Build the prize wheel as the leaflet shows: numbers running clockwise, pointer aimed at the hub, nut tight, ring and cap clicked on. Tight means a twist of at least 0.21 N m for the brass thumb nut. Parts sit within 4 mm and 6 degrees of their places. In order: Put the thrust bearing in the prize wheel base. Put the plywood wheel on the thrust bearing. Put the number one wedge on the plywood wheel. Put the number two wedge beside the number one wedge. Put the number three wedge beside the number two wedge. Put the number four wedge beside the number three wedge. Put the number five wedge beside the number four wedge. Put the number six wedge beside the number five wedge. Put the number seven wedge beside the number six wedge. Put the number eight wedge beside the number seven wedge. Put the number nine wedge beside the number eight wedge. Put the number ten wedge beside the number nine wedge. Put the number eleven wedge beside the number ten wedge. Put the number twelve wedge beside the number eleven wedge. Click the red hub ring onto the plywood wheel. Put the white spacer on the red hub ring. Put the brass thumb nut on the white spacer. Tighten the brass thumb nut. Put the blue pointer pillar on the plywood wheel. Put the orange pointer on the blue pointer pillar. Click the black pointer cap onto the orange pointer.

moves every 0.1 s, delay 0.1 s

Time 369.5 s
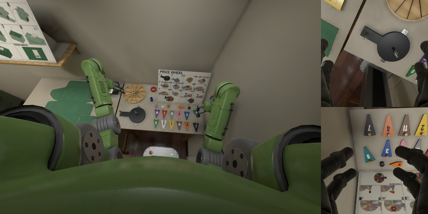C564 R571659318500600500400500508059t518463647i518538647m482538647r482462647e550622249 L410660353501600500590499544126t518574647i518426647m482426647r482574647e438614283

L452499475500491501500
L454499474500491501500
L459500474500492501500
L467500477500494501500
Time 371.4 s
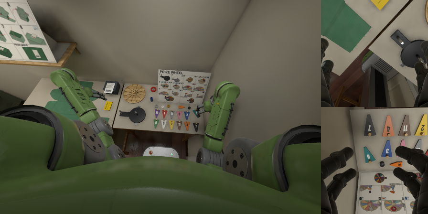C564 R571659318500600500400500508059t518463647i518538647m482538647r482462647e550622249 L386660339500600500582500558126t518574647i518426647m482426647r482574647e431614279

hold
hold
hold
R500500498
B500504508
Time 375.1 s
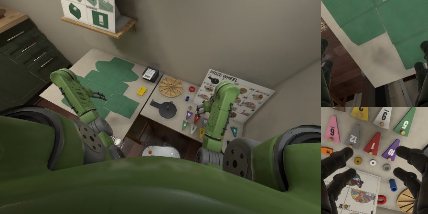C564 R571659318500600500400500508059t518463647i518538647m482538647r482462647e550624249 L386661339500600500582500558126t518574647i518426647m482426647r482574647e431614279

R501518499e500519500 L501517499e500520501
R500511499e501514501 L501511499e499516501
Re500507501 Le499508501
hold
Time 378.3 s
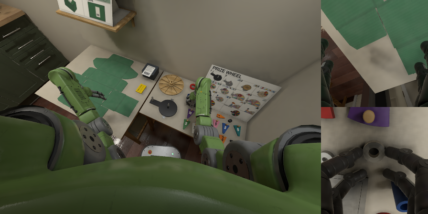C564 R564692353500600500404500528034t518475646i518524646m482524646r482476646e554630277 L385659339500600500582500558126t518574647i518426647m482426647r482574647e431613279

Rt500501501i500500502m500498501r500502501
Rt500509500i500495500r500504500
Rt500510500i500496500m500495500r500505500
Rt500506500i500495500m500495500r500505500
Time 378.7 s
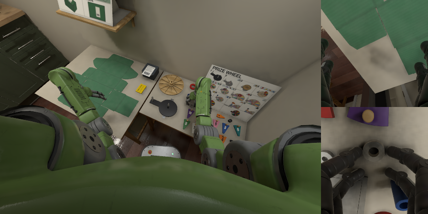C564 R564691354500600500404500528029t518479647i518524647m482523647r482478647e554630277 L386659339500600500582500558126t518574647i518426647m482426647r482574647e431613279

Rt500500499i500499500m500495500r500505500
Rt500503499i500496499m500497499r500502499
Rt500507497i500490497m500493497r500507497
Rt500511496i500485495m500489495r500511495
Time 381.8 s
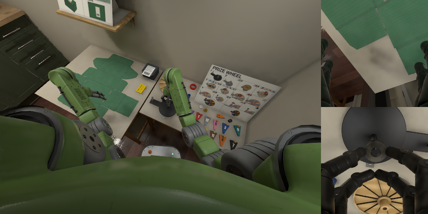C564 R516669348500600501404500528026t518481646i518523646m482507642r482493642e540626276 L386659339500600500582500558126t518574647i518426647m482426647r482574647e431613279

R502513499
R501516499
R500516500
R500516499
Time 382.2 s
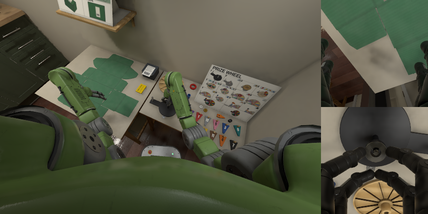C564 R516674348500600502404500528026t518481646i518523646m482507642r482493642e540628275 L386659339500600500582500558126t518574647i518426647m482426647r482574647e431613279

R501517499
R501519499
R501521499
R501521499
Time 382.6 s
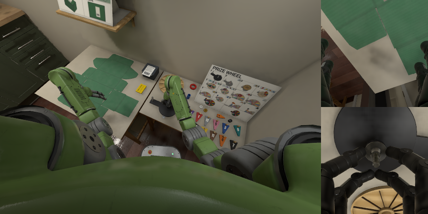C564 R516683348500600502404500528026t518481646i518523646m482507642r482493642e540631274 L386659339500600500582500558126t518574647i518426647m482426647r482574647e431613279

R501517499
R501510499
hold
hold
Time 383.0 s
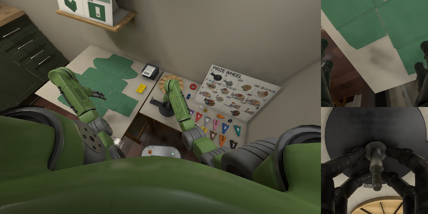C564 R516688348500600502404500528026t519481646i518523646m482507642r482493642e540632273 L386659339500600500582500558126t518574647i518426647m482426647r482574647e431613279

Rt500508498i500488497
R501502499t500503499i500496499
Rt500499500i500501500m500501500r500499500
Rt500498500i500501500m500502500r500498500
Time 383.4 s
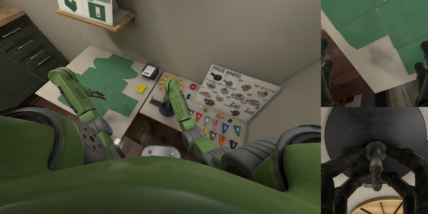C564 R516689348500600502404500528027t519481646i518524646m482507642r482493642e540632274 L386659339500600500582500558126t518574647i518426647m482426647r482574647e431613279

Rt500498500i500502500m500502500r500497500
Rt500497500i500502500m500503500r500497500
Rt500493500i500506500m500509501r500491501
Rt500486501i500513501m500518504r500483504
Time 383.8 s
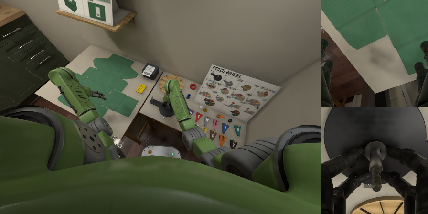C564 R516689348500600502404499528030t519479646i518525646m482510642r482489642e540632274 L386659339500600500582500558126t518574647i518426647m482426647r482574647e431613279

Rt500485501i500515501m500518504r500483504
R502495502501499500500t500487501i500514501m500513503r500487503
R503487508502498500500i500511500m500507501r500493501
R504482522503497499500t500500501i500502500
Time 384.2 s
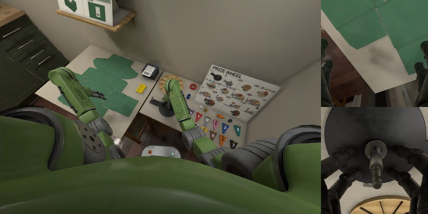C564 R517686350500600503404499527062t519463646i518541646m482529646r482471646e540631274 L386659339500600500582500558126t518574647i518426647m482426647r482574647e431613279

R505484536505495499500t500505500i500495500m500502500r500498500
R506487546506493499500i500492500
R506490549507492498500i500492500
R507491549507492498500t500502500i500494500
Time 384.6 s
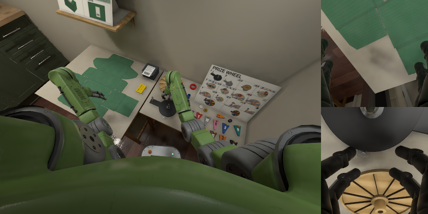C564 R519682365501600509402499520053t519467647i518536646m482531646r482469646e539628283 L386659339500600500582500558126t518574647i518426647m482426647r482574647e431613279

R507491549507492499500
R507491549507492500500
R507491548508492500500
R507492548508493500500
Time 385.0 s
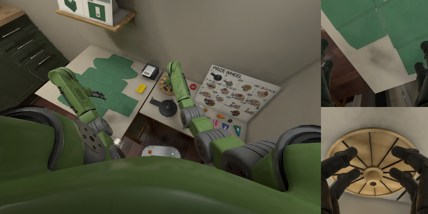C564 R521678388501598519400500507047t519469647i518532646m482531646r482469646e537618300 L386659338500600500582500558126t518574647i518426647m482426647r482574647e431613278

R507493547507493500500
R506497539506494500500
R504503527505496500500
R503505514
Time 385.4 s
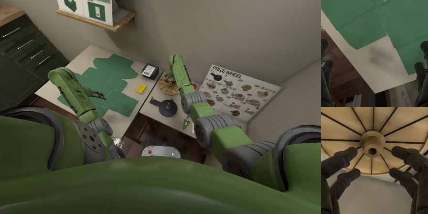C564 R524678404500597526400500499047t519469647i518532646m482531646r482469646e537606312 L386659338500600500582500558126t518574647i518426647m482426647r482574647e431613278

R502501505502499500500
hold
hold
hold
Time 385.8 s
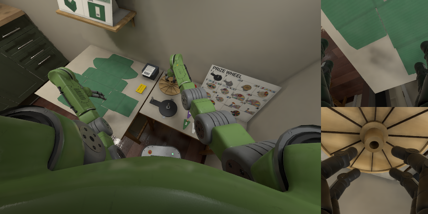C564 R524678406500596527400500498047t519469647i518532646m482531646r482469646e537605314 L386659338500600500582500558126t518574647i518426647m482426647r482574647e431613278

R501507499t500501500i500499500r500501500
R501515499t500507500i500493500m500494500r500506500
R501517498t500512500i500488500m500489500r500512500
R501513498t500512500i500488500m500489500r500512500
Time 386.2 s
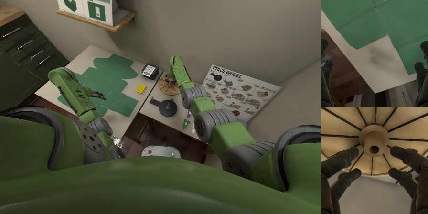C564 R524683406500596527400500498035t519475647i518526647m482526646r482474647e537604315 L386659338500600500582500558126t518574647i518426647m482426647r482574647e431613278

Rt500511500i500488500m500489500r500512500
R501501498t500503499i500496499m500497499r500503499
Rt500510495i500486494m500490495r500510495
Rt500516492i500476489m500482491r500518491
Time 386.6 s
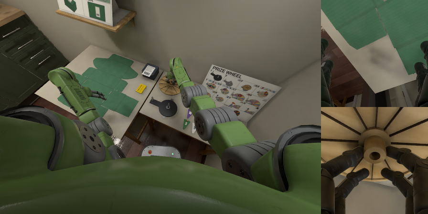C564 R524685406499596528400500498027t519479647i518522647m482516645r482485645e537603316 L386659338500600500582500558126t518574647i518426647m482426647r482574647e431613278

Rt500518492i500474488m500482491r500518491
Rt500520493i500473489m500487495r500513495
hold
hold
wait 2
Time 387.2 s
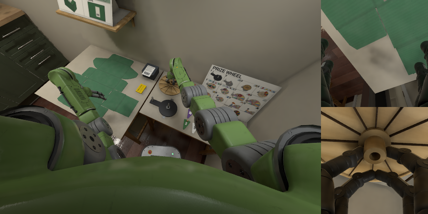C564 R524685406500596528400500498025t519480647i518521646m482506641r482495641e537603316 L386659338500600500582500558126t518574647i518426647m482426647r482574647e431613278

R500486497
R499472493500501500500
R498461483
R497459469500502500500
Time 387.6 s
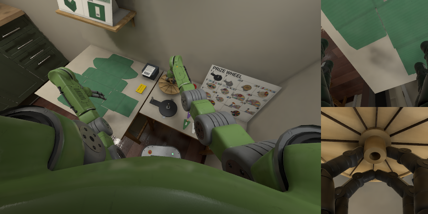C564 R524678404500596528400500499025t519481647i518522646m482506641r482495641e537606312 L386659338500600500582500558126t518574647i518426647m482426647r482574647e431613278

R495463458500503500500
R493469453500503500500
R493474450499503500500
R493475449499503500500
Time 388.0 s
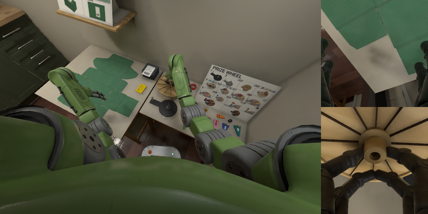C564 R521663385501596529400500503025t519481647i518522646m482506641r482495641e538620294 L386659338500600500582500558126t518574647i518426647m482426647r482574647e431613279

R493476449499503500500
R493477449
R493478448499502500500
R493481448499503500500
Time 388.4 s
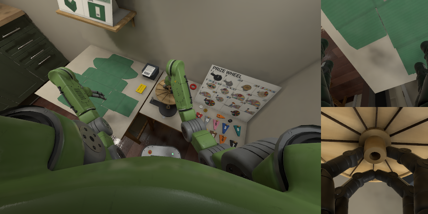C564 R518654364502596529400500506025t519481647i518522646m482506641r482495641e538625279 L386659338500600500582500558126t518574647i518426647m482426647r482574647e431613279

R493496452499503500500
R494512458499503500500
R496523473
R499524489
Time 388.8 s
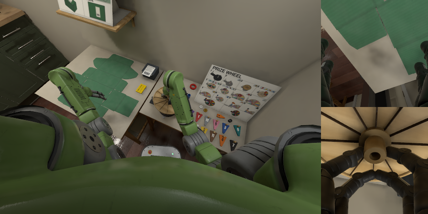C564 R515656349503596529400500510025t519481647i518522646m482506641r482495641e540628269 L386659339500600500582500558126t518574647i518426647m482426647r482574647e431613279

R500516498
R501506499
hold
hold
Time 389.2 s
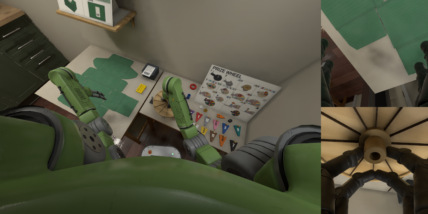C564 R515662348503596528400500510025t519481647i518522646m482506641r482495641e541631265 L386659339500600500582500558126t518574647i518426647m482426647r482574647e431613279

hold
hold
R502502500499501500500
R502505500498502499500
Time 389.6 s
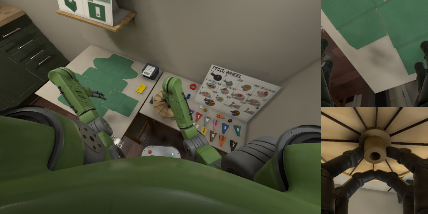C564 R515662348503596528400500510025t519481647i518522646m482506641r482495641e541631265 L386659339500600500582500558126t518574647i518426647m482426647r482574647e431613279

R501510500
R501513499
R501515498
R501515498
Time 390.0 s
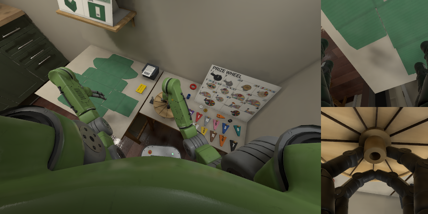C564 R515666348504596526401501512025t519481647i518522646m482506641r482495641e541632265 L386659339500600500582500558126t518574647i518426647m482426647r482574647e431613279

R501514499
R501514499
R501515499
R500516499
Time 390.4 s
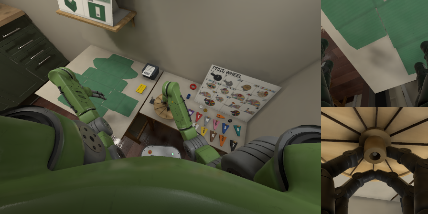C564 R515674348504596526401501512025t519481647i518522646m482506641r482495641e542634263 L386659339500600500582500558126t518574647i518426647m482426647r482574647e431613279

R501515499
R501513499
R501508498
hold
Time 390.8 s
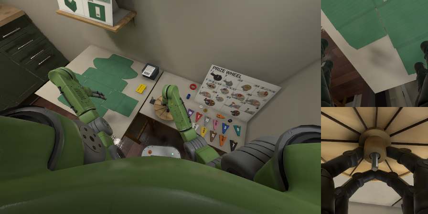C564 R515679348504596526401501512025t519481647i518522646m482506641r482495641e542635262 L386659339500600500582500558126t518574647i518426647m482426647r482574647e431613279

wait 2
R501500499t500510497i500486496m500495498r500505498
R501501499t500499500i500499500m500499500r500501500
Ri500501500m500501500r500499500
Rt500499500i500501500m500502500r500498500
Rt500499500i500502500m500502500r500498500
